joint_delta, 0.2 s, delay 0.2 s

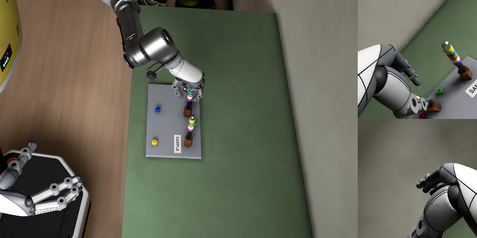R joints -8 37 66 130 -80 68 -107, 362 -419 558, 54 84 7, 84 -54 -4, 104, tips 9 -10 133, 25 112 135, 7 113 135, -11 113 131. L joints 38 38 -57 116 18 -85 63, 608 128 143, 1 7 -100, -99 12 0, 14, tips 15 -29 134, 17 -73 136, 7 -47 79, -11 -44 71. Torso joints 827. Base. Camera 586 -930 1444, 0 60 -80, 99 11 9

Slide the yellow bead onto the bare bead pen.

R500499500501500500499500 L430450525521437497639499t500500500i500500500m500500500r500500500 B500500500
